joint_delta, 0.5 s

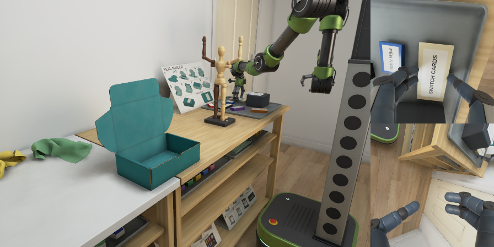R joints 79 -14 133 -2 -113 -100, 213 -469 98, 59 14 -79, 73 32 60, 42, tips 0 -30 129, 12 29 131, -12 29 130. L joints -37 42 46 33 -67 119, 576 -215 31, 0 4 -100, -2 -100 -4, 53, tips 0 36 145, 12 -33 147, -12 -34 146. Torso joints 638. Base. Camera -180 1364 436, 58 -75 -32, -79 -61 -1

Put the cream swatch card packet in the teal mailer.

R501500500500500500499t500500500i500501500m500500500 L451569547351327621485t500483497i500514497m500512497 B500500500
